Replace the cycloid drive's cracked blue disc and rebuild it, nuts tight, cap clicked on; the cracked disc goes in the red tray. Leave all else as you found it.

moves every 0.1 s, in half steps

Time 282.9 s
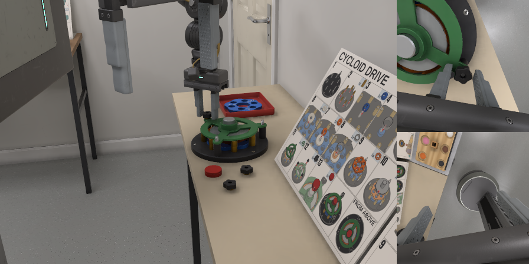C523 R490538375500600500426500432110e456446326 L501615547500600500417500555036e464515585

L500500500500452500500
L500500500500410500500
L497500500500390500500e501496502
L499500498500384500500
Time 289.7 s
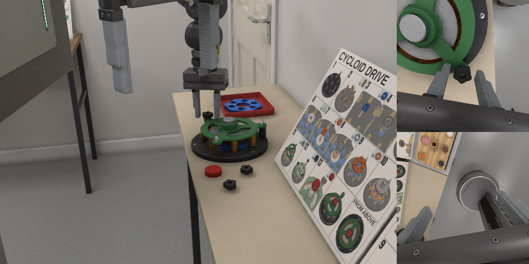C523 R490538375500600500426500432110e456446326 L501615547500600500404500528042e464515585

L500500500500394500500
L500500500500392500500e501498502
L498500501500392500500
L500500500500392500500
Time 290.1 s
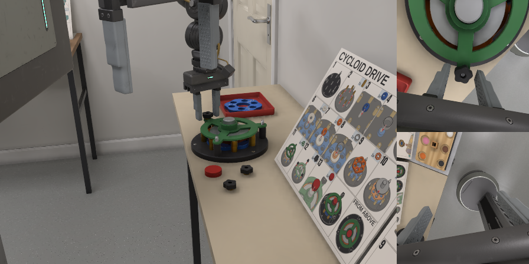C523 R490538375500600500426500432110e456446326 L501616547500600500412500452042e464516585

L499500498500392500500
L499500498500394500500
L500498500500392500500e497500502
L500498500500392500500
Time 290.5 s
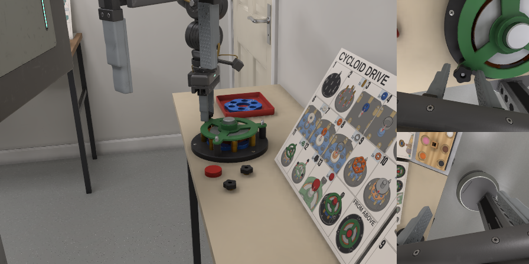C523 R490538375500600500426500432110e456445326 L500615547500600500471500404042e464517585

L500500500500392500500
L500500500500392500500e501496502
L500500500500394500500
L502500499500392500500
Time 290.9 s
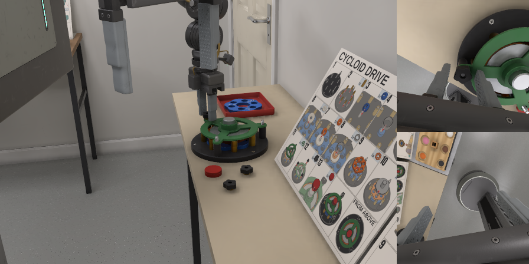C523 R490538375500600500426500432110e456446326 L501616547500600500556500417042e464516585

L500500500500392500500
L498500501500394500500
L499496498500398500500
L499480498500420500500
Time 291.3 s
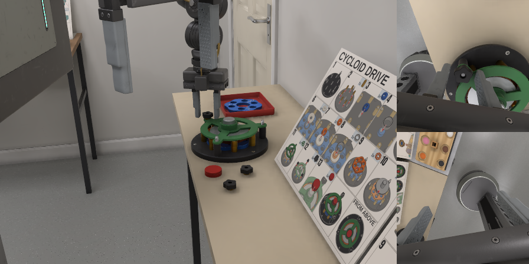C523 R490538375500600500426500432110e456446326 L500615547500600500597500478042e463517585

L501462494500444500500
L510454477500456500500e515480496
L519456454500460500500
L530472425501460502500
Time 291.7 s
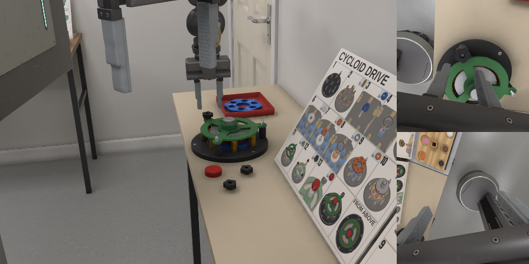C523 R490538375500600500426500432110e456445326 L502607542501600500600499507042e466514584

L538492406501460502500
L540504396500460500500
L541510398500462500500e595500429
L540510396498460501500e594502422
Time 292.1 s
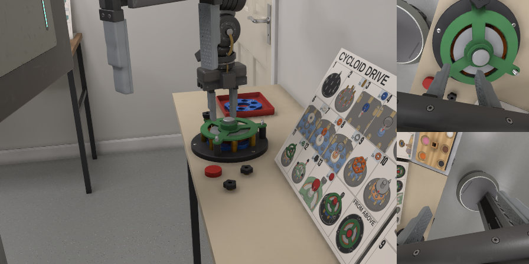C523 R490538375500600500426500432110e456445326 L511607519500600501593500538042e485514571

L540510396500460500500e586508416
L540516396499460498500e578516412
L538526400499460498500e568520412
L533542417499460498500
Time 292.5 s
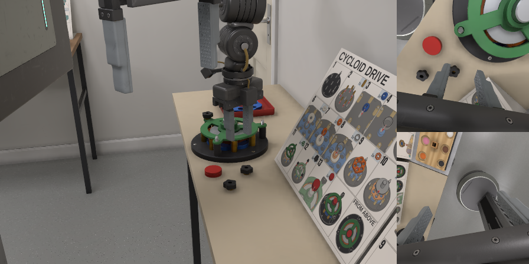C523 R490538375500600500426500432110e456445326 L519611498500600500577500563042e501517552

L524558434500460500500
L514558460500460500500
L508548484499464498500
L502528496499476498500
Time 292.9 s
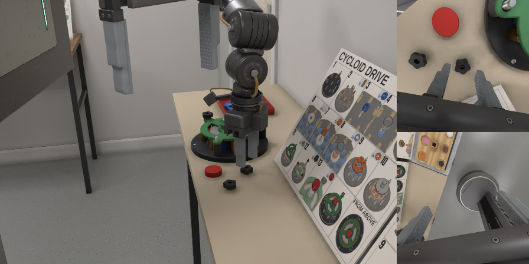C523 R490538375500600500426500432110e456445326 L522623490500600500557500582042e507525542

L498510501
hold
hold
L500512500
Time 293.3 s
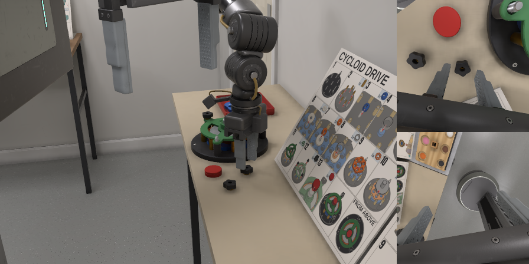C523 R490538375500600500426500432110e456445326 L522623490500600500556500583042e507527542

L500524500500498500500
L500528500
L500522500
hold
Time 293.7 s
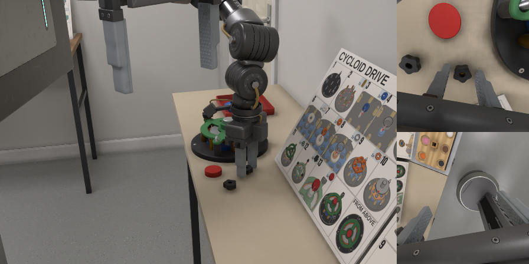C523 R490538375500600500426500432110e456445326 L522628490500600500555500583042e506530541

hold
hold
L498500501500500500460
L500500500500500500460
L500500500500500500460
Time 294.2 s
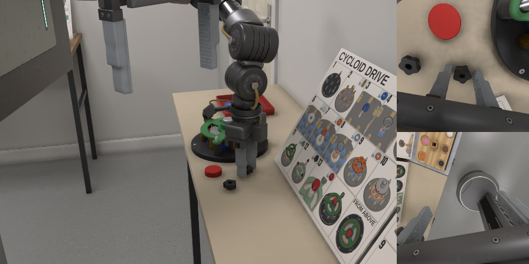C523 R490538375500600500426500432110e456445326 L522628490500600500555500583029e506530541

L500500500500500500471
hold
hold
L500494500500492500500
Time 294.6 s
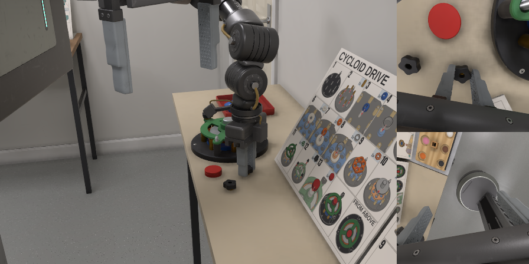C523 R490538375500600500426500432110e456445326 L522628490500600500555500584026e506530541

L500482500500476500500
L502464506500466500500
L505446516500462500500e493466523
L510440538500462500500e486454537
